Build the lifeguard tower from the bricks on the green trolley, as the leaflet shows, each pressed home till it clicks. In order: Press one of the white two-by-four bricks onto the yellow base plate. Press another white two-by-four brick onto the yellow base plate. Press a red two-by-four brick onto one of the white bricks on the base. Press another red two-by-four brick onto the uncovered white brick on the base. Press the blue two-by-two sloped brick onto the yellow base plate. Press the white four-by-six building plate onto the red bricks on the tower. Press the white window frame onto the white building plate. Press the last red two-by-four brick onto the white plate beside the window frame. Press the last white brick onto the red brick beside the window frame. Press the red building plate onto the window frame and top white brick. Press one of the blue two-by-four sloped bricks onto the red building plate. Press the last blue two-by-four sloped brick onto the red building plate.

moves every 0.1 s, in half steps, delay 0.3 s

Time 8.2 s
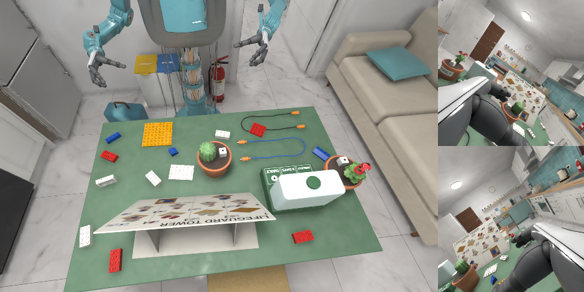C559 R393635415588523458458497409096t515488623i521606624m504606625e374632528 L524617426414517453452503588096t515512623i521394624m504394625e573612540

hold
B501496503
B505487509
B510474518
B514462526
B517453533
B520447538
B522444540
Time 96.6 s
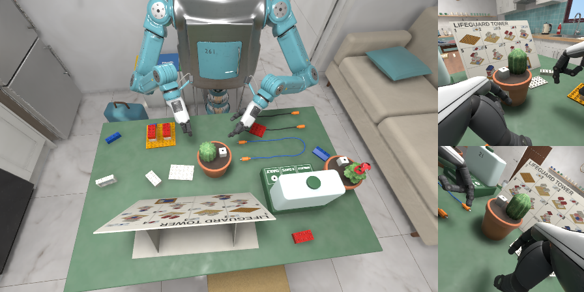C559 R469664369515599500525497403029t514516624i515577625m506543574e411660430 L513664372439579509514500599046t515495624i515411625m506457574e599654435

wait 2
Rt501499500i500502500
Rt500493501i499509501
Rt500482501i499519501
Rt500476499i500521499
Rt501478498i501519497
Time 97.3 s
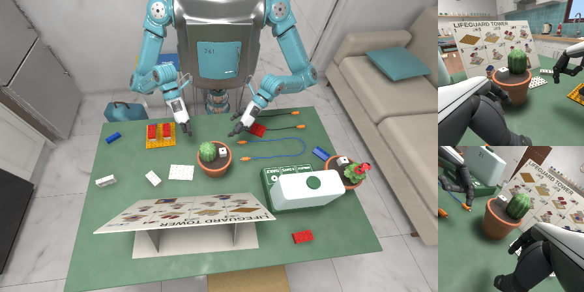C559 R469664369515599500525497403029t515516624i515577625m506543574e411660430 L513664372439579509514500599046t515495624i515411625m506457574e599654435

hold
hold
hold
hold
R496502489500502500500t500505501i500496501
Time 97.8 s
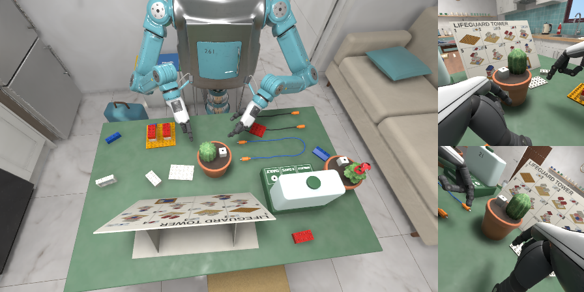C559 R469664369515599500525497403069t515489624i515604624m506543574e411660430 L513664372439579509514500599046t515495624i515411625m506457574e599654435

R491506477501506498500t500511502i500488502
R488508465503508500500t500515501i500483498
R487510457503510500500t499513497i499486495
R485512450501510498500t499510493i499492494
R480514446501512498500t500505495i500497494
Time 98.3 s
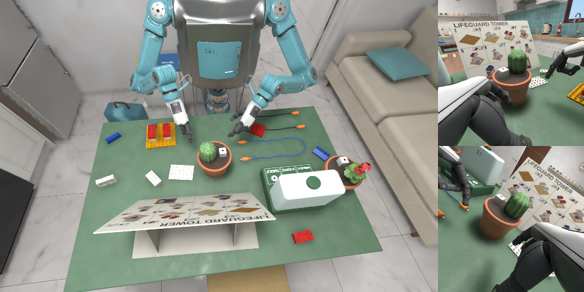C559 R469664367515599501524497403065t516492624i516601625m506543574e411660430 L513664372439579509514500599046t515495624i515411625m506457574e599654435

R479514442500514500500t500503494i500498496
R479514439500514500500t500502500i500497498
R480514438501514498500t501500499i500500499
R479516439501514498500t498501498
R480514443500514500500t500501497i500501500
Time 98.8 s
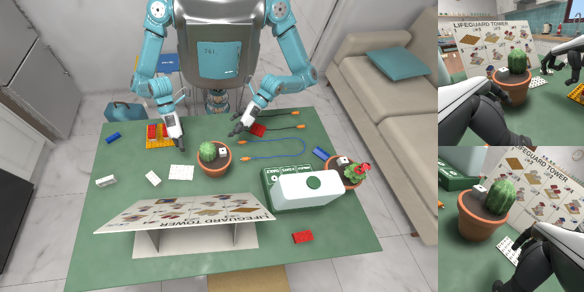C559 R464668354516599501514499401041t515508619i515585617m506543574e413657426 L513664372439579509514500599046t515495624i515411625m506457574e599654435

R482512447500512500500
R485510453498510499500
R486510461498510499500
R489508470
R491504477500506500500
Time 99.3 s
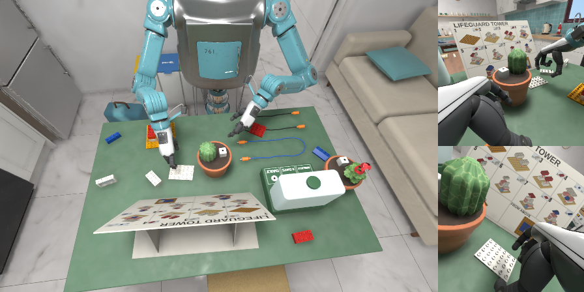C559 R459671338517599501502501400039t515510616i515585617m506543574e417654420 L513664372439579509514500599046t515495624i515411625m506457574e599654435

R495504488
R498502496
hold
hold
R508510499t500497504i500503504
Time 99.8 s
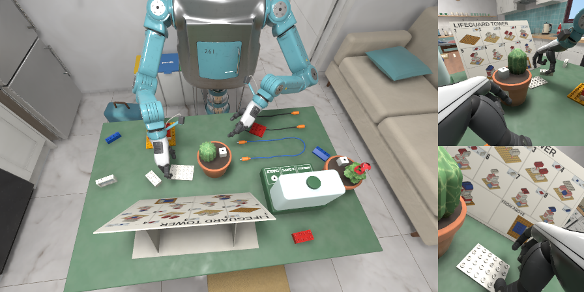C559 R456673331518598500496501400039t515510616i515585617m506543574e420651417 L513664372439579509514500599046t515495624i515411625m506457574e599654435

R518524500
R527536502497500500500t500497504
R530544502
R523542501
R513536500
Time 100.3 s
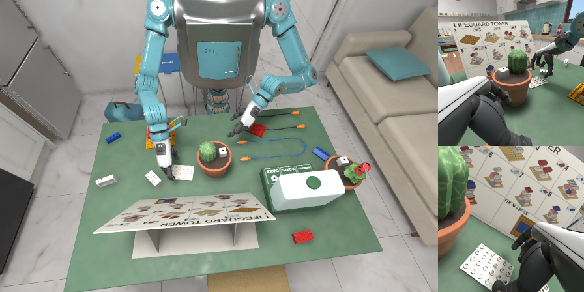C559 R459676331518598500496501400044t515507619i515588620m506543574e421652417 L513664372439579509514500599046t515495624i515411625m506457574e599654435

R506528502
R502518501
R500508500t499500500
hold
hold
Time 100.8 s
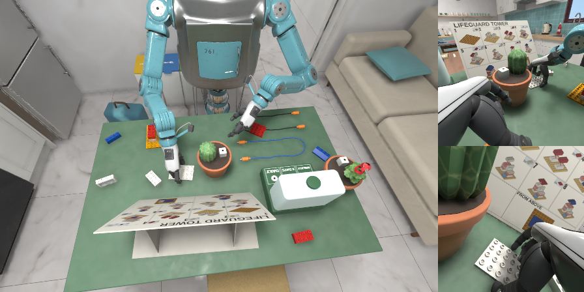C559 R463685331517598499495500400044t515506620i515588621m506543574e424656420 L513664372439579509514500599046t515495624i515411625m506457574e599654435

R500510500t500504494i500494491
R500512500t501511487i501489487
R498512499t501510495i500496500
R498506499t500504500i500498503m500500498
Rt499501504i501496505m500500497
Rt499504498i501494497
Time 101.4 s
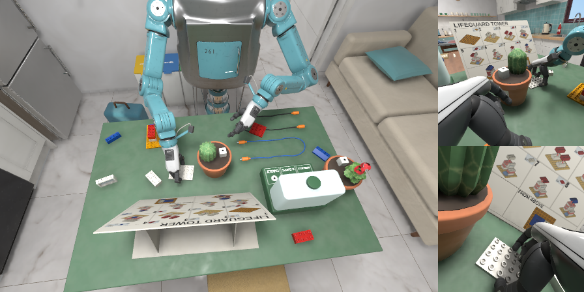C559 R463687331517598499496500400035t516512613i515581612m506543574e424656420 L513664372439579509514500599046t515495624i515411625m506457574e599654436

Rt500505498m500500497
Rt499506498i500494497m500500497
Rt499507499
R499506502t500508499i501492499m500501498
R499506502
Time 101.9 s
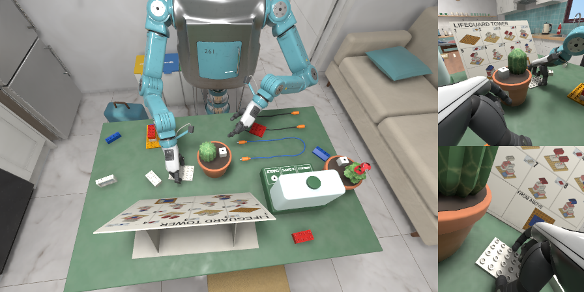C559 R463686331518598498495499400034t516513613i516581614m506543570e424656420 L513664372439579509514500599046t515495624i515411625m506457574e599654435

Rt500509498i501490498m500501498
hold
R499498502t500511498i501488497m500500498
R497484503
R491470513501498498500
R481462531501496498500t500513498i502486497m500500498
R472466547501494498500
R464472556500492500500
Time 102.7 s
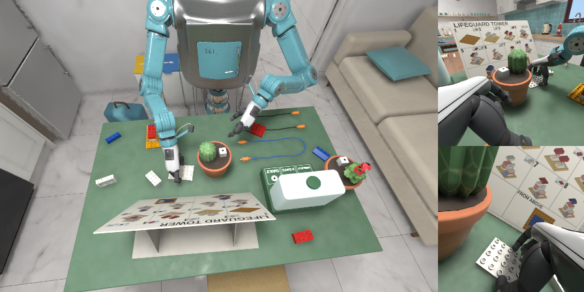C559 R463685331517598499495500400035t516513613i515581614m507544566e424656420 L513664372439579509514500599046t515495624i515411625m506457574e599654435

R462478562500492497500
R459480565500492497500
R459482565501492498500t501514497m500501499
R461482567501490498500
R461482567503490497500e442496545
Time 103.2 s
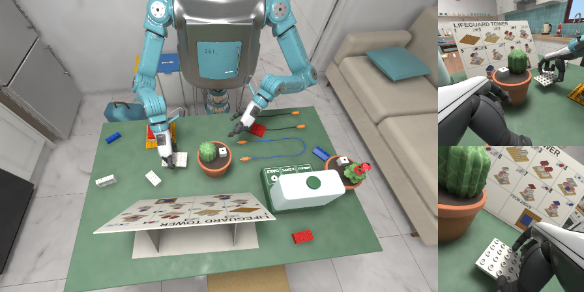C559 R455677343519598499501499400035t516513613i515581614m507544564e413658427 L513664372439579509514500599046t515495624i515411625m506457574e599654435

R459482565503492497500
R459482565501492498500
R459484565501490498500
R463488561503492497500
R467494553503494497500
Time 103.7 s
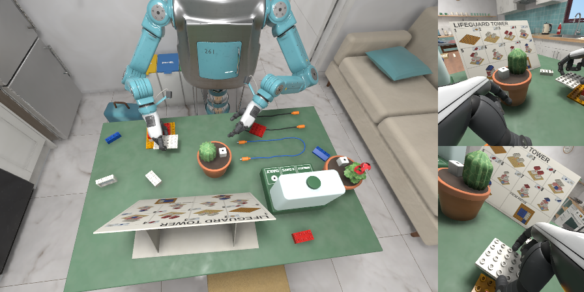C559 R445672361521598501508499400035t516513613i515581614m506545563e399659440 L513664372439579509514500599046t515495624i515411625m506457574e599654435

R476506540501494498500
R487516521
R495516506
hold
R500502500
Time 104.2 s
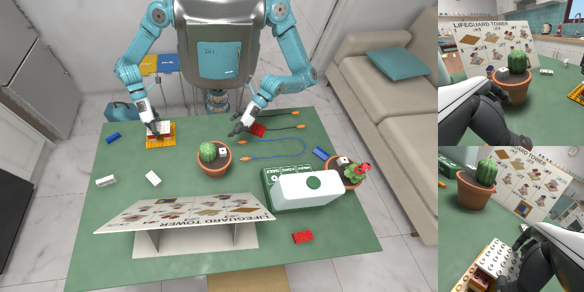C559 R436670376522597503515499401035t516513613i515581614m506545563e388657454 L513664372439579509514500599046t515495624i515411625m506457574e599654435

hold
hold
R499504502499498502500
R497508503
R496510502497498500500
R499510502
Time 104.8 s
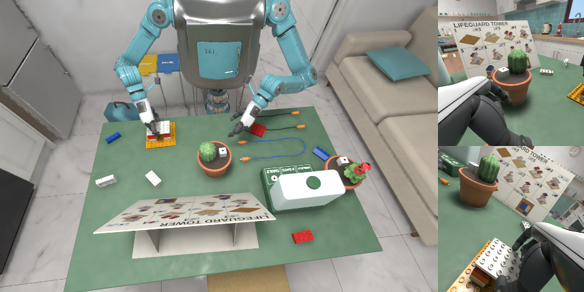C559 R435672376522597503515500401035t516513613i515581614m506545563e388657455 L513664372439579509514500599046t515495624i515411625m506457574e599654435

R500512500
R500512500
hold
hold
R500512500t500517497i502483496
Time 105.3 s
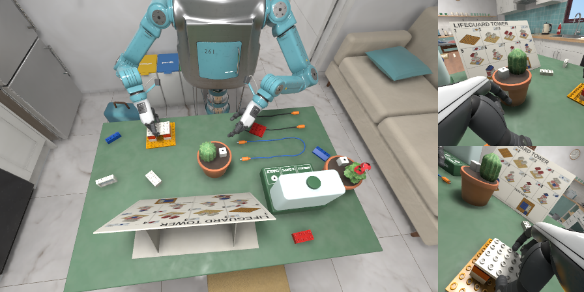C559 R435674377522598501517498401035t516513613i516581614m506545563e387657458 L513664372439579509514500599046t515495624i515411625m506457574e599654435

R500514500t501524495i503477493
R500518500504502501500t501525494i503476492
R500524500506502502500
R500530500509500502500
R500534500511500502500
R500538500511500502500
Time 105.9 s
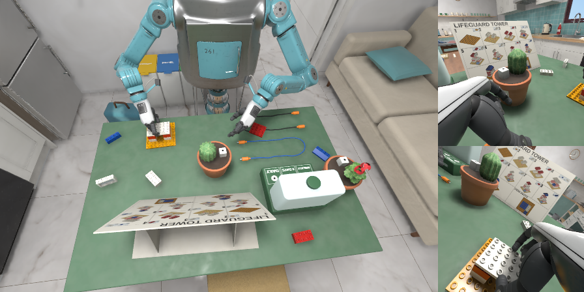C559 R435675377521598502516498401031t516515612i516576612m506545563e388657457 L513664372439579509514500599046t515495624i515411625m506457574e599654435

R500542503510500501500
R499542504
R499542504504500501500t501523495i502486498
R499544504497500500500t500518497i501490500m500500499
R499544507493500499500t499513499i500496502
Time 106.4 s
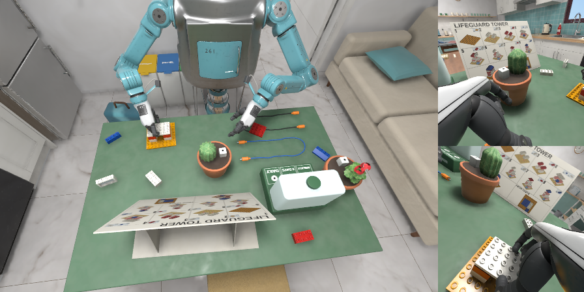C559 R435675376521598506517502401032t517512611i516574609m506545563e388657455 L513663373439579508514500599046t515495624i515411625m506457574e599654435

R500540506491500498500t498509500i499499503
R499540504494500498500t498505501i499502503
R500540503498500499500t498504502m500499503
R499538502500500500500m500499505
Rm500499506
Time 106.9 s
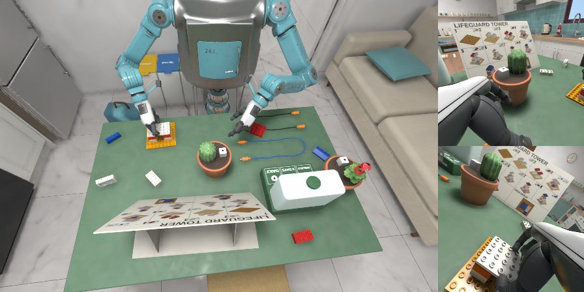C559 R435676376522598498517494402033t517512610i516576610m507545562e388658459 L513664373439579508514500599046t515495624i515411625m506457574e599654435

Rt499507500i499500504
Rt499508499
Rt500509499i500499504
Ri500498504m500500499
R499526502511500499500t500508501i499499505m500499500
R499516502514500502500t500504506i499504510m500500502
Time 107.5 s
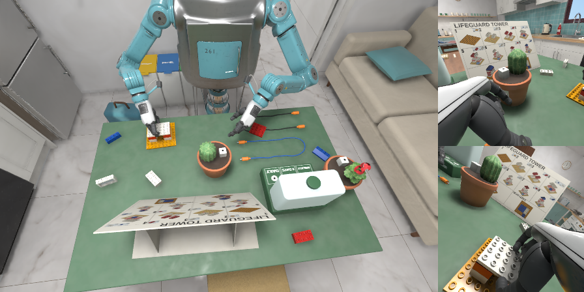C559 R435677376522597493517489402034t516511611i516576608m507544568e388659463 L513663373439579508514500599046t515495624i515411625m506457574e599654435

R499508502514500502500t500498509i499508513m500500505
R499506502514500502500t499495508i499511512m500500506
R502506501513500500500t499495505i499514510
R502508501t499498502i499517507
R502502501i500520504
R501492498i500519502
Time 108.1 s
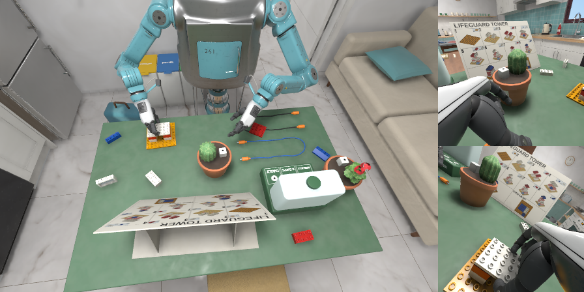C559 R435674376521598497517494402036t515509619i516575617m507544572e387658459 L513663372439579508514500599046t515495624i515411625m506457574e599654435

R501480498t499499500i500505500
R502486501i500496499
R500496500i500492499
R498500499
hold
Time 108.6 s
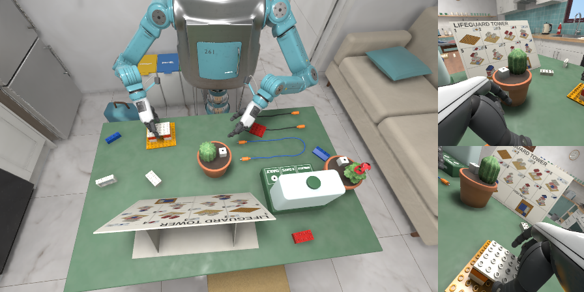C559 R435671377521598501517498401048t514507621i515596623m507543574e387656456 L513664372439579509514500599046t515495624i515411625m506457574e599654435

hold
hold
Rt502503497i500494492
Rt502508489i500489485
Rt503512485i501489486
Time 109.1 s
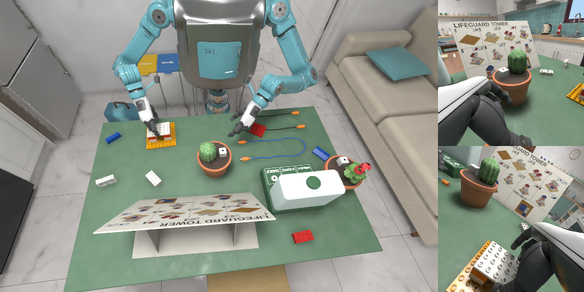C559 R435671377521598502517498401046t513506622i515589622m507543574e386656456 L513663372439579509514500599046t515495624i515411625m506457574e599654435

Rt501511488i501490492
Rt501510494i501490498
Rt501507498i501495500
Rt501503499i501495500
Rt500501500i500497500
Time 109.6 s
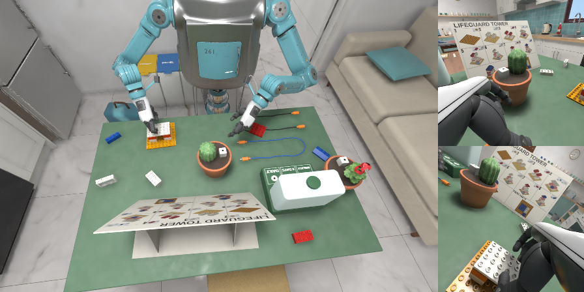C559 R435671377521598502517498401026t516518607i516574608m507543574e386656456 L513664372439579509514500599046t515495624i515411625m506457574e599654435

Ri500497500
Rt500502500
Rt500504500
Rt500502499i500497499m500500499
Rt500501500i500499500m499500500
Rt500501499i500498499
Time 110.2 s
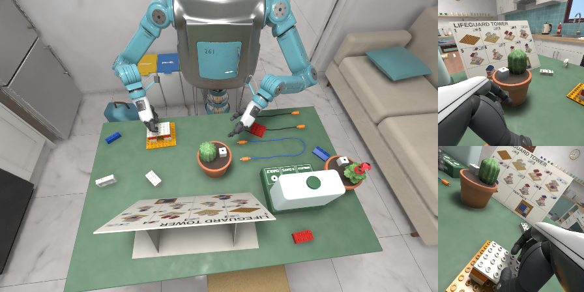C559 R435671377521598502517498401017t517523607i517567608m507543574e386656456 L513664372439579509514500599046t515495624i515411625m506457574e599654435

Rt501506498i501495498m500500498
Rt501501500i500501500m500500501
R506506500t500500501m500500501
R513514500
R517518502
R517518502
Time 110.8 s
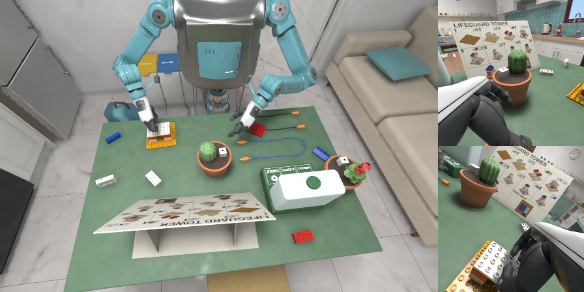C559 R435671377521598502517498401009t517529605i518563606m506543573e386656456 L513664372439579509514500599046t515495624i515411625m506457574e599654435

R513518500
R506518500
R500518500503500500500
R500522500506500500500
R500528500509500502500
